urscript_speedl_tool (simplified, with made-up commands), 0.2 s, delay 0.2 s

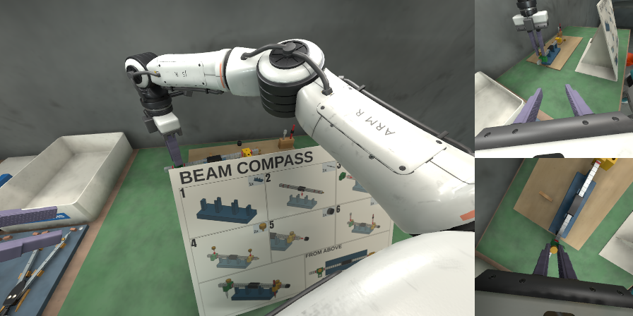R -195 353 389, 0 100 0, 59 0 -81, 19. L -356 302 147, 57 57 58, 71 0 -70, 60. Base. Head -25 42. Camera 463, 0 67 75, 100 0 0

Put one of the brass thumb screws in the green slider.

right: speedl(in_tool([0.000, 0.000, 0.000, 0.00, 0.00, 0.00]), a=5)
right: rq_move(255)
left: speedl(in_tool([0.000, 0.000, 0.000, 0.00, 0.00, 0.00]), a=5)
left: rq_move(136)
set_base([0.000, 0.000, 0.00])
set_head([0.00, 0.00])
